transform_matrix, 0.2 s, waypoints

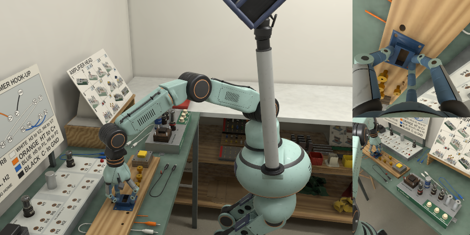R 403 512 898, 0 0 -100, 99 10 0, 25, tips 0 -48 147, 6 4 145, -6 5 146. Base. Camera -87 1375 1668, 27 -86 -42, -96 -29 -1
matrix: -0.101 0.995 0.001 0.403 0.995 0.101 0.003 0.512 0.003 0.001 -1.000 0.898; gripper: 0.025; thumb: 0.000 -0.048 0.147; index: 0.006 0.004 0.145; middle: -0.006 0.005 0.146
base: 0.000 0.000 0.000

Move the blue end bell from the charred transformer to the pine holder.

matrix: -0.100 0.995 0.003 0.404 0.995 0.100 0.006 0.513 0.005 0.003 -1.000 0.897; gripper: 0.011; thumb: 0.000 -0.038 0.145; index: -0.002 -0.001 0.140; middle: 0.003 -0.001 0.140
base: 0.000 0.000 -0.001
